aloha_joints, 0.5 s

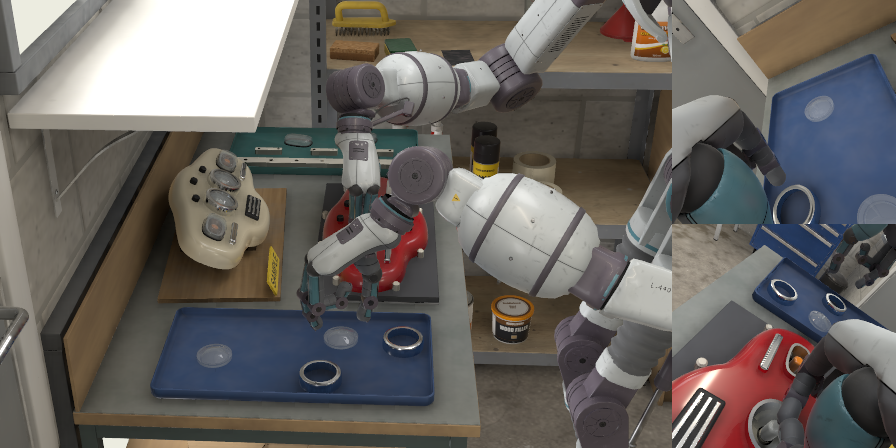R joints 36 28 -42 109 61 -77 -42, 502 9 59, 0 0 -100, 0 100 0, 0, tips 23 50 132, 29 64 135, 9 54 85. L joints 6 36 -2 126 13 -83 40, 527 364 103, -1 1 -100, -94 -34 0, 33, tips 21 -21 153, 22 -94 155, 8 -54 93. Torso joints 537. Base. Camera 451 1592 925, 6 -88 -48, -100 -6 -1
[0.110, 0.621, -0.037, 2.200, 0.225, -1.446, 0.693, 0.27, 0.021, -0.021, 0.153, 0.022, -0.094, 0.155, 0.008, -0.054, 0.093, 0.621, 0.483, -0.732, 1.908, 1.060, -1.350, -0.734, 0.00, 0.023, 0.050, 0.132, 0.029, 0.064, 0.135, 0.009, 0.054, 0.085, 0.537, 0.000, 0.000, 0.000]

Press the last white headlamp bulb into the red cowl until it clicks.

[0.109, 0.620, -0.040, 2.196, 0.225, -1.444, 0.692, 0.27, 0.021, -0.021, 0.153, 0.022, -0.094, 0.154, 0.008, -0.055, 0.093, 0.636, 0.481, -0.727, 1.898, 1.074, -1.360, -0.736, 0.00, 0.026, 0.060, 0.127, 0.030, 0.054, 0.129, 0.009, 0.054, 0.085, 0.538, 0.000, 0.000, 0.000]
